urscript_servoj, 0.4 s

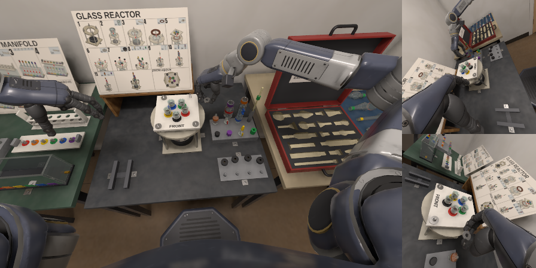R joints 39 97 -93 90 104 -51 -12, 518 -64 200, -1 0 -100, 50 87 -1, 16, tips 16 31 124, 24 63 126, 6 61 125, -10 42 56, -22 42 51. L joints 80 77 -53 105 111 -99 -34, 369 295 294, 0 0 -100, -44 90 0, 96, tips 15 11 123, 24 -105 124, 6 -105 125, -10 -40 66, -22 -39 59. Torso joints 545. Base. Camera 103 -5 618, 53 -5 -84, -8 -100 0
servoj([0.6808, 1.6851, -1.6220, 1.5684, 1.8175, -0.8928, -0.2161]) # right
rq_move(214) # right
set_thumb([0.016, 0.031, 0.124]) # right
set_index([0.024, 0.063, 0.126]) # right
set_middle([0.006, 0.061, 0.125]) # right
set_ring([-0.010, 0.042, 0.056]) # right
set_little([-0.022, 0.042, 0.051]) # right
servoj([1.3970, 1.3519, -0.9288, 1.8272, 1.9403, -1.7313, -0.6008]) # left
rq_move(0) # left
set_thumb([0.015, 0.011, 0.123]) # left
set_index([0.024, -0.105, 0.124]) # left
set_middle([0.006, -0.105, 0.125]) # left
set_ring([-0.010, -0.040, 0.066]) # left
set_little([-0.022, -0.039, 0.059]) # left
set_torso([0.545])
set_base([0.000, 0.000, 0.0000])

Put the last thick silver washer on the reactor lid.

servoj([0.4187, 1.6704, -1.6181, 1.2629, 1.8338, -0.9263, -0.2610]) # right
rq_move(253) # right
set_thumb([0.017, 0.042, 0.121]) # right
set_index([0.023, 0.056, 0.124]) # right
set_middle([0.006, 0.056, 0.123]) # right
set_little([-0.021, 0.042, 0.051]) # right
servoj([1.3973, 1.3543, -0.9258, 1.8277, 1.9436, -1.7323, -0.5982]) # left
set_index([0.024, -0.105, 0.125]) # left
set_ring([-0.010, -0.040, 0.065]) # left
set_little([-0.021, -0.039, 0.059]) # left
set_base([0.000, 0.000, -0.0005])
